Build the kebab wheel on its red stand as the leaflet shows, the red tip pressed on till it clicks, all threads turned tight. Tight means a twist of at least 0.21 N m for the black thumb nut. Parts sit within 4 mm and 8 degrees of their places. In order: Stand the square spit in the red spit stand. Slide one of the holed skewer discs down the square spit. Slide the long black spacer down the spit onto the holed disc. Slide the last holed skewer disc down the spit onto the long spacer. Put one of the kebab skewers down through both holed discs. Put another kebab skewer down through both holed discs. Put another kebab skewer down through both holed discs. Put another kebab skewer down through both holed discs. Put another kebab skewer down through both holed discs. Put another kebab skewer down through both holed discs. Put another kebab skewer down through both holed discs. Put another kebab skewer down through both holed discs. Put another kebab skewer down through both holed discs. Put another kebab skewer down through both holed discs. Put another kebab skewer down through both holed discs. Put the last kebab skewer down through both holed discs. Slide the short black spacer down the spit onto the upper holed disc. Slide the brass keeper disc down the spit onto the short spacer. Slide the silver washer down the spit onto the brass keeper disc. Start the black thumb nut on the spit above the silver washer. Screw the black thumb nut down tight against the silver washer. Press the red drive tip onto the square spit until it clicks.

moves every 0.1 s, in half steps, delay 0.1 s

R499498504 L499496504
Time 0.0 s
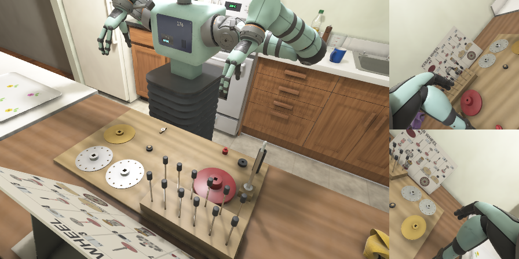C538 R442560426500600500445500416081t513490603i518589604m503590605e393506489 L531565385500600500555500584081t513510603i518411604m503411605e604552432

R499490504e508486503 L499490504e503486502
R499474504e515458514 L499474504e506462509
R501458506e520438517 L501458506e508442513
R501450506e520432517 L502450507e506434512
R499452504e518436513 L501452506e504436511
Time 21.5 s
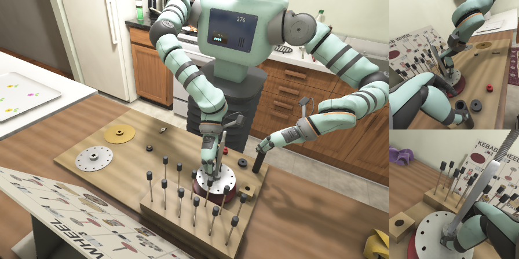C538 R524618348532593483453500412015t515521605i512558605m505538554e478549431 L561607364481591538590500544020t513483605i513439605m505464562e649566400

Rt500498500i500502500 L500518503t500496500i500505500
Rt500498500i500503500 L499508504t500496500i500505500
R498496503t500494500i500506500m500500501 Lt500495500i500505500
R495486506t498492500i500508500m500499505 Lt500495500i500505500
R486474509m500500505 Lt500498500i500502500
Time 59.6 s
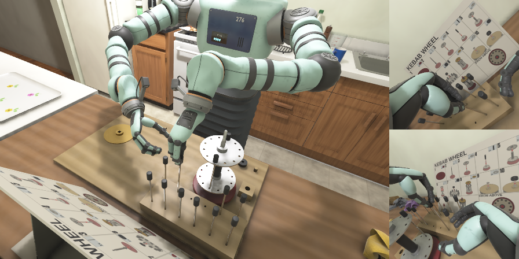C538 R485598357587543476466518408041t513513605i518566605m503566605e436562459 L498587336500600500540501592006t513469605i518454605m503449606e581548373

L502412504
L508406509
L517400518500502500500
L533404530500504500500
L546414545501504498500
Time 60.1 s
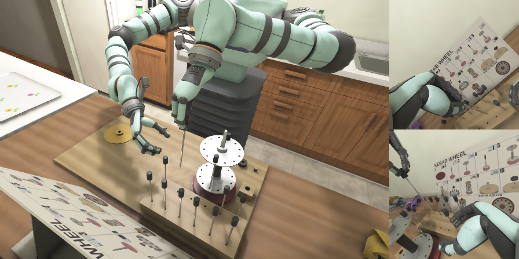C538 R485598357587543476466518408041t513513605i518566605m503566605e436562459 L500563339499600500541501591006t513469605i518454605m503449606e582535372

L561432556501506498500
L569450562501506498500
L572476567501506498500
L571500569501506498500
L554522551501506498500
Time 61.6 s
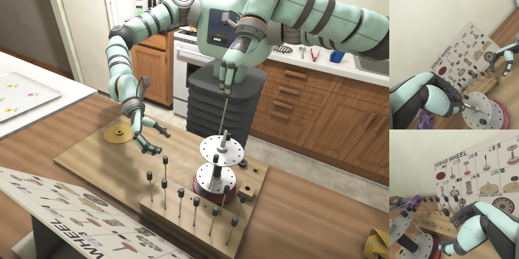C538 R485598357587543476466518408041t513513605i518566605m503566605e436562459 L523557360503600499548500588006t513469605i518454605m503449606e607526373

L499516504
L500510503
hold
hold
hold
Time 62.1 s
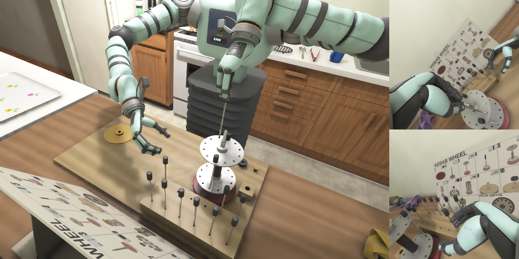C538 R485598357587543476466518408041t513513605i518566605m503566605e436562459 L523560360505600498548499588006t513469605i518454605m503449606e606527373

L500526503
L500560503
L502578501
L500584500
L500576503
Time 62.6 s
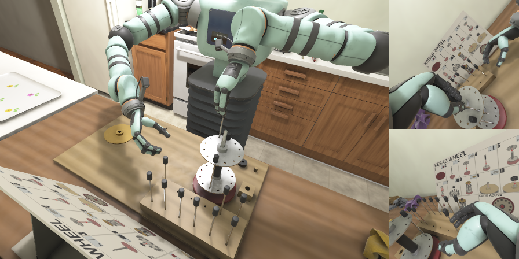C538 R485598357587543476466518408041t513513605i518566605m503566605e436562459 L523574360506600498548499588006t513469605i518454605m503449606e606534373

L502558504
L502532504
hold
hold
hold
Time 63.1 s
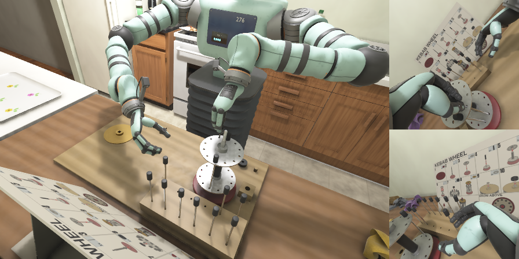C538 R485598357587543476466518408041t513513605i518566605m503566605e436562459 L523585360505600498548500588006t513469605i518454605m503449606e607542373

L499514502
L499528502500500503500
L502520501
hold
hold
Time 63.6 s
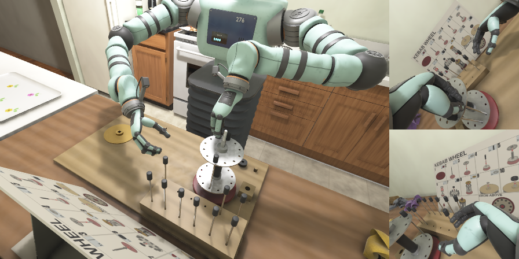C538 R485598357587543476466518408041t513513605i518566605m503566605e436562459 L523589360504600498548500588006t513469605i518454605m503449606e607545373

hold
L500498503t501498499
Lt500499500m500501500
L499498502t500501500i500499500m500499500
Lt500501500i500498500m500498500
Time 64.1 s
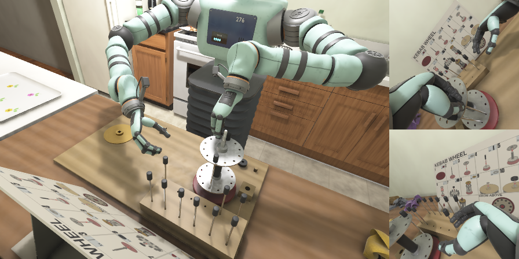C538 R485598357587543476466518408041t513513605i518566605m503566605e436562459 L523589360504600498548500588006t513470605i518454605m503449606e607545373

L500498503t500502500i500497500m500497500
L500496503t500503500i500497500m500497500
L500484503t500506500i500493500m500495500
L498470499t500506500i500493501
L485460484m500498500
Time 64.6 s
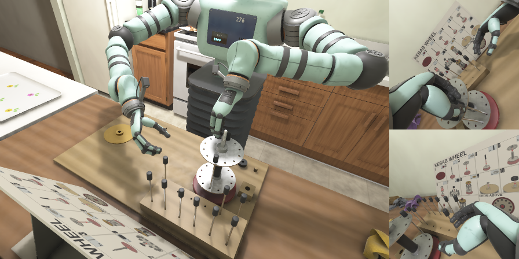C538 R485598357587543476466518408041t513513605i518566605m503566605e436562459 L523587360504600498548500588016t513474605i518448605m503444606e607544373

L468454463
L454462445i500499500
L448476433500500503500
L460488420
L484498415499502504500i500499500
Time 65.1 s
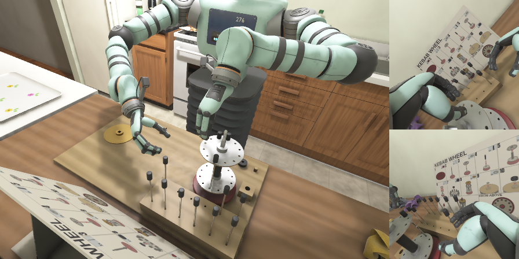C538 R485598357587543476466518408041t513513605i518566605m503566605e436562459 L512579346504600499548499588022t513478605i518444606m503443606e598541372

L519510422
L549520429499500504500
L564526435
L562528444
L546534462499500502500
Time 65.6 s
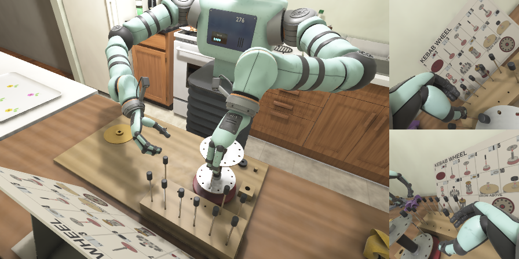C538 R485598357587543476466518408041t513513605i518566605m503566605e436562459 L520584325501600500548500587022t513478605i518443606m503443606e600545372

L524536481
L509528494
L500518503
hold
hold
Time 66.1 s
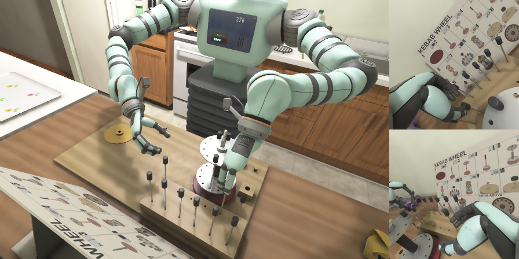C538 R485598357587543476466518408041t513513605i518566605m503566605e436562459 L525592321501600500549500587022t513478605i518443606m503443606e604550373

L500496503
hold
L500498503t500496500i500504500m500504500
L500508503502500501500t500494500i500506500m500506500
L500520503i500506500m500506500
L500520503t500495500i500507500m500506500
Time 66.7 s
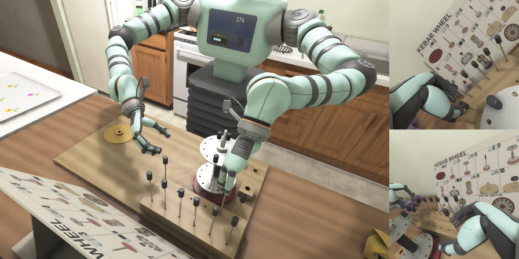C538 R485598357587543476466518408041t513513605i518566605m503566605e436562459 L525595321500600500549500587012t513473605i518448606m503448606e604551373

L500514503t500495500i500506500m500506500
Lt500495500i500507500m500507500
Lt500497499i500503499m500502499
L500498503t500496498i500503498
hold
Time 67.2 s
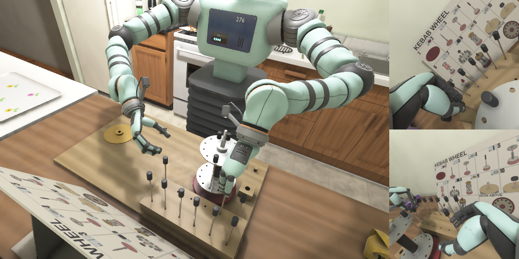C538 R485598357587543476466518408041t513513605i518566605m503566605e436562459 L525597321500600500549500587006t513472605i518454607m503452606e604552374

Li500501498
L500494503
L500476503
L500454503
L500432503
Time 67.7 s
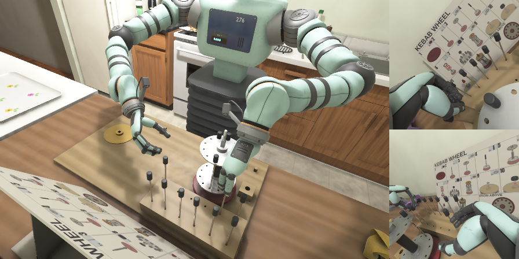C538 R485598357587543476466518408041t513513605i518566605m503566605e436562459 L525594321500600500549500587006t513471604i518453605m503451606e604551373

L500416503
L500410503500498500500
L501408506
L501404516500500500500
L500404530
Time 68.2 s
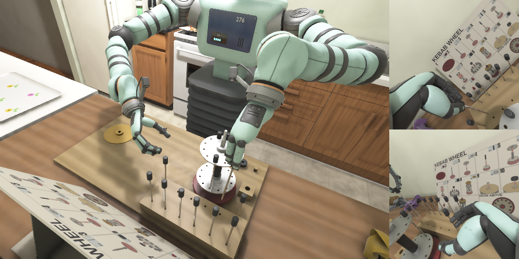C538 R485598357587543476466518408041t513513605i518566605m503566605e436562459 L525572321500600500548500588006t513471604i518453605m503451606e604541372

L500412550m501503499
L499426564
L500460560500500500500
L499492544
L499506524
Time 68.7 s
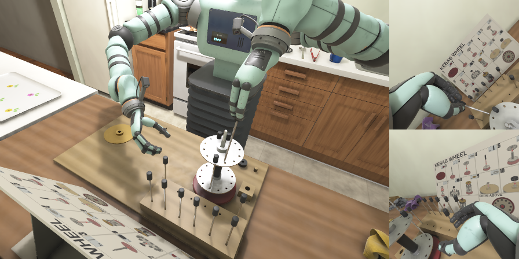C538 R485598357587543476466518408041t513513605i518566605m503566605e436562459 L525555335500600499548501588006t513471604i518453605m504451606e607530373

L500508510
hold
hold
L500496503
hold
hold
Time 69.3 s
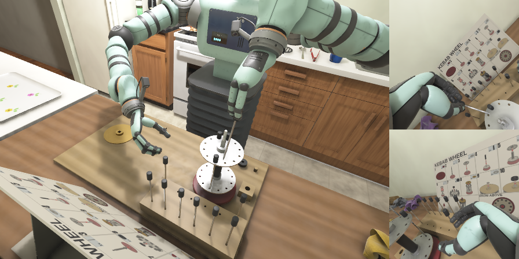C538 R485598357587543476466518408041t513513605i518566605m503566605e436562459 L525556336500600500548500588006t513471604i518453605m504451606e608530373

L499502502496500495500
L497506500494500491500
L496510502
L498514503
L502510504
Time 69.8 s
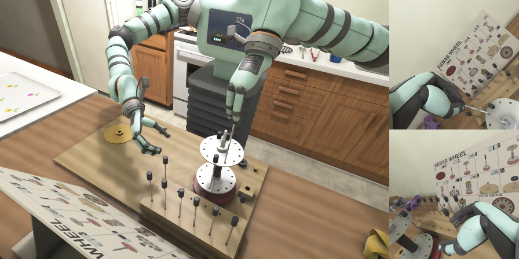C538 R485598357587543476466518408041t513513605i518566605m503566605e436562459 L525558336504600498548500588006t513471604i518453605m504451606e606531373

hold
hold
hold
L498526503500500497500
L498558503
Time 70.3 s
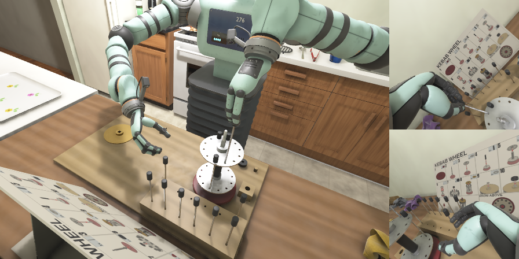C538 R485598357587543476466518408041t513513605i518566605m503566605e436562459 L525560336504600497548500588006t513471604i518453605m504451606e606531373

L500578503
L500586503
L502578501
L500558503
L499530504t501497499m500503498
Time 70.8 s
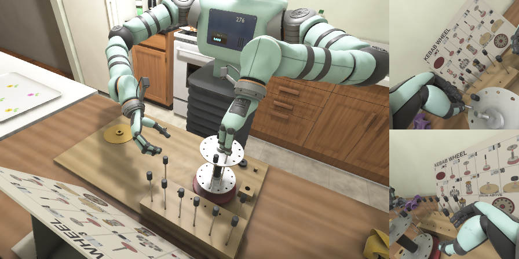C538 R485598357587543476466518408041t513513605i518566605m503566605e436562459 L525582336505600498548500588006t513471604i518453605m504451606e607542373

L500508503
L500498503
hold
hold
L502498501502500501500
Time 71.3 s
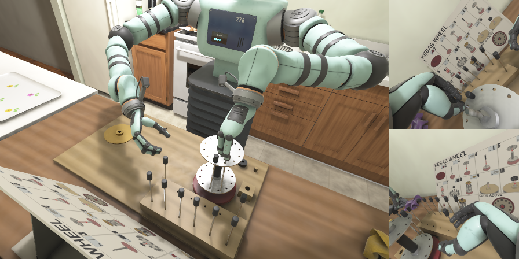C538 R485598357587543476466518408041t513513605i518566605m503566605e436562459 L525585336505600497548500588006t514471604i518453605m504452605e607544373

L502498501505500504500
L502498501
L500498503500500503500
hold
L500496503
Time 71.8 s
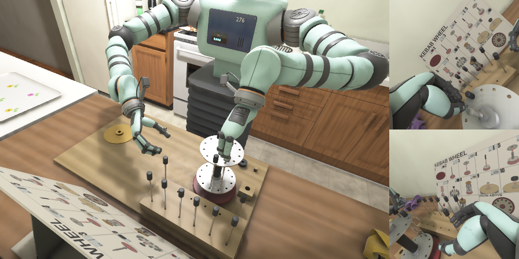C538 R485598357587543476466518408041t513513605i518566605m503566605e436562459 L525585336503600500548499588006t514471604i518453605m504452605e608545373

hold
L500494503503500502500
L500492503505500504500
L500494503
hold
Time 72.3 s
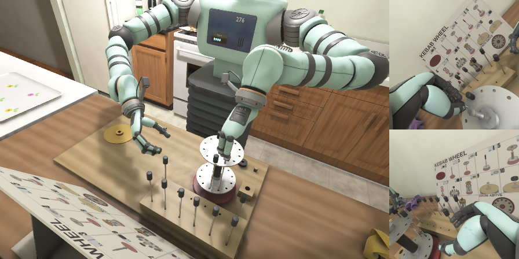C538 R485598357587543476466518408041t513513605i518566605m503566605e436562459 L525584336501600502548498588006t514471604i518453605m504452605e609545373

hold
L500514503
L500530503
L500520503
L500504503t499496500
hold
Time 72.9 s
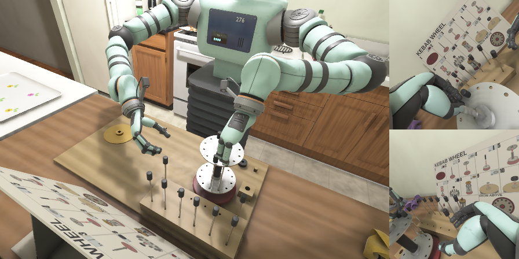C538 R485598357587543476466518408041t513513605i518566605m503566605e436562459 L525589336501600502548498588006t514471604i518453605m504452605e609547373

hold
L500498503t499497499i499501500m500501500
Lt500499499i500501500
Lt500501500i500499500m500500499
Lt500502500m500499500
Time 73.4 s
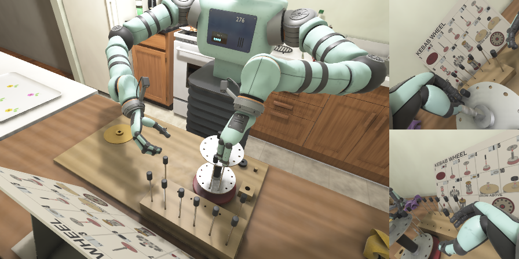C538 R485598357587543476466518408041t513513605i518566605m503566605e436562459 L525589336501600502548498588007t513471605i518453606m503451606e609547373

Lt500502500i500498500m500498500
L500496503t500503500i500497500m500497500
L500484503t500505500i500493500m500494500
L495472504t500505500i500493500m500494500
L467468508
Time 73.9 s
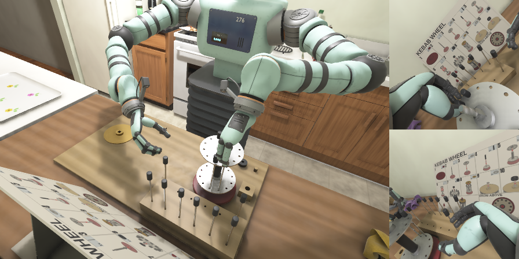C538 R485598357587543476466518408041t513513605i518566605m503566605e436562459 L525588336501600502548498588014t513475605i518449605m503448605e609547373

L434472511
L409488514499500502500
L395502516
L391508518496500502500t499500500
L398512519
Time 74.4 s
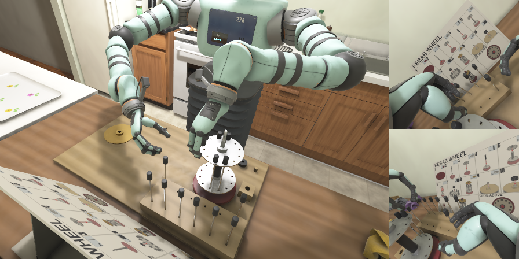C538 R485598357587543476466518408041t513513605i518566605m503566605e436562459 L506584339501600502548498588022t513478605i518444605m503443605e591546372

L425522513
L456530509
L482526504
L496518502
L502508501
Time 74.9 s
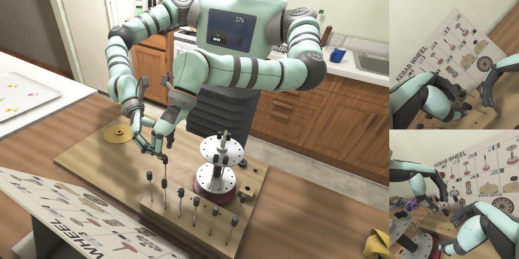C538 R485598357587543476466518408041t513513605i518566605m503566605e436562459 L488591341500600500548499588022t512478605i518444605m503443605e574549375

hold
L503498502
hold
L500500503t500496500i499503500m500503500
L502508504t500493500i499505500m500505500
L503518502i500505500m500505500
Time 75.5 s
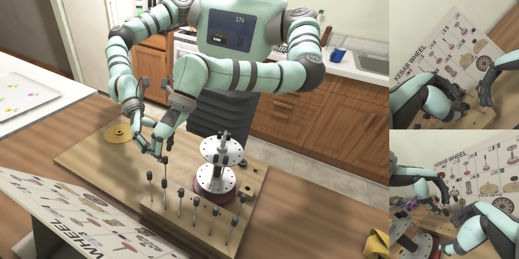C538 R485598357587543476466518408041t513513605i518566605m503566605e436562459 L488592341500600500548500588021t512478605i518445605m503444605e574550375

L503520502t500494500i500506500m500506500
L502514501t500494500i500506500m500506500
L500506503t500494500i500506500m500506500
Lt500497499i500502499m500501499
Lt500495498i500502499m500501499
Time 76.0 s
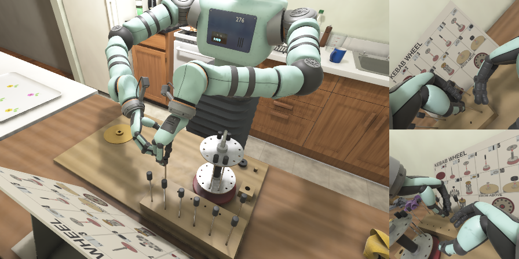C538 R485598357587543476466518408041t513513605i518566605m503566605e436562459 L488597341500600500548500588007t513471606i518452606m503451606e574553376

Li500501499
hold
L502494501
L503482502
L503464502
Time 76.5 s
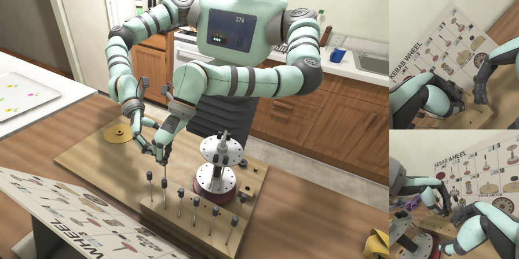C538 R485598357587543476466518408041t513513605i518566605m503566605e436562459 L488597341500600500548500588006t513470605i518452606m503450606e574553376

L502446501
L503432502
L508414509
L519400514e516444492
L536400522
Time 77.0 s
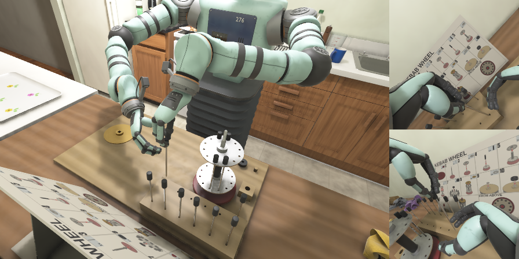C538 R485598357587543476466518408041t513513605i518566605m503566605e436562459 L490579342500600500548500588006t513470605i518452606m503450606e575545375

L552408531
L564418538
L572428541
L579442545
L579458547
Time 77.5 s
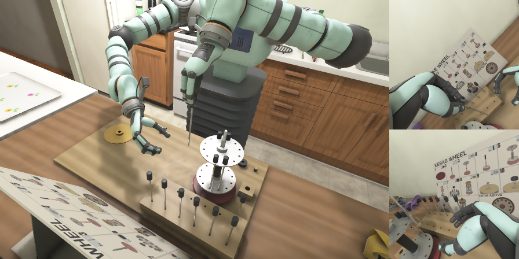C538 R485598357587543476466518408041t513513605i518566605m503566605e436562459 L505557351499600499548501588006t513470605i518452606m503450606e588531372

L566484539
L544506528
L520514513
L505510504501498498500
L500504503
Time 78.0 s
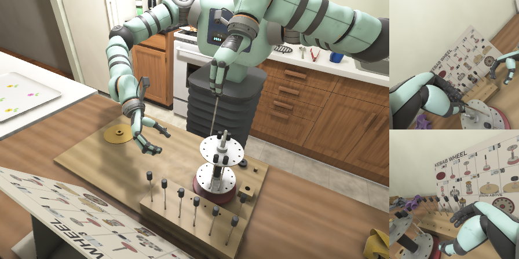C538 R485598357587543476466518408041t513513605i518566605m503566605e436562459 L518556358500600500548500588006t513470605i518452606m503450606e603528373

hold
hold
hold
hold
L500500503497500498500
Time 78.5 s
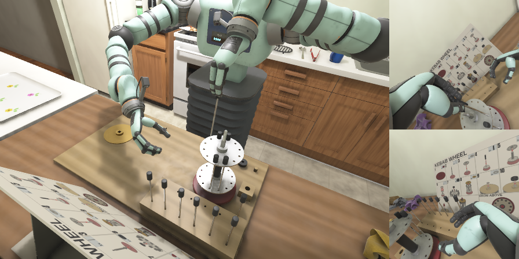C538 R485598357587543476466518408041t513513605i518566605m503566605e436562459 L518556358500600500548500588006t513470605i518452606m503450606e603527373

L499504504492500497500
L499510504
L499514504
L500508503
hold
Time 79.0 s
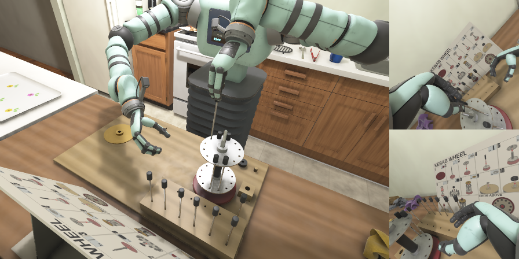C538 R485598357587543476466518408041t513513605i518566605m503566605e436562459 L518559358501600497548502588006t513470605i518452606m503450606e602529372

L500498503
hold
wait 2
L500526503498500499500
L500558503
L502580501
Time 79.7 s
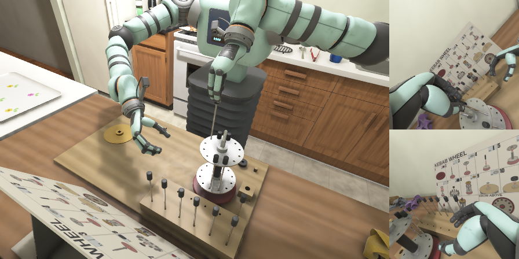C538 R485598357587543476466518408041t513513605i518566605m503566605e436562459 L518562358502600496548503588006t513470605i518452606m503450606e602530372

L502586501
L500576503
L500558503
L500532503
hold
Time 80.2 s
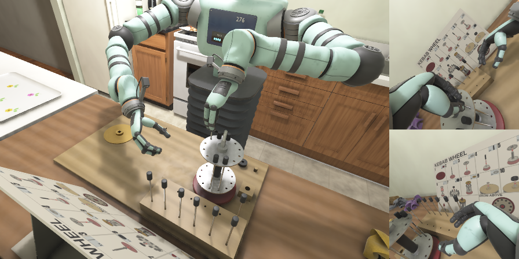C538 R485598357587543476466518408041t513513605i518566605m503566605e436562459 L518583358502600496548502588006t513470605i518452606m503450606e603543372

hold
hold
L502514501
L502528501
L500520503
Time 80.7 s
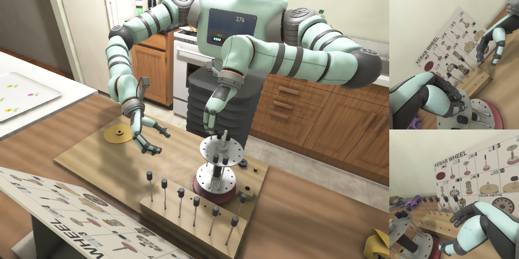C538 R485598357587543476466518408041t513513605i518566605m503566605e436562459 L518586358502600496548502588006t513470605i518452606m503450606e603545372

hold
hold
hold
L502498501t500499499i500501499m500501499
Lt500499500i500501500m500501500
